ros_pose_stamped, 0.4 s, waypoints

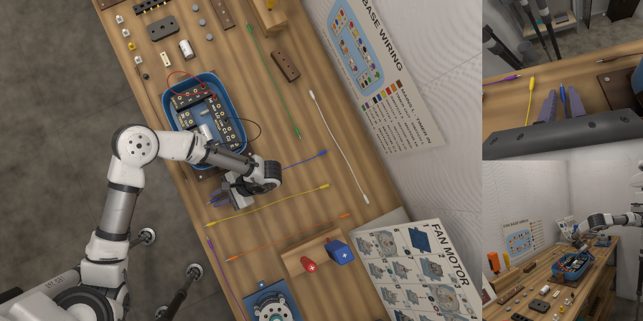R 558 -61 866, -66 39 -65, 51 86 0, 23. Base. Camera 621 -109 1943, 8 5 -100, 58 -82 0
pose: {position: {x: 0.5579, y: -0.0608, z: 0.8659}, orientation: {x: -0.238, y: -0.876, z: -0.110, w: 0.405}}
gripper: {position: 0.0226}
base: {forward: 0.0000, left: 0.0000, turn_left: 0.000}

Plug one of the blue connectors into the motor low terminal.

pose: {position: {x: 0.5574, y: -0.0603, z: 0.8635}, orientation: {x: -0.239, y: -0.877, z: -0.108, w: 0.404}}
gripper: {position: 0.0000}
base: {forward: 0.0001, left: 0.0002, turn_left: 0.000}
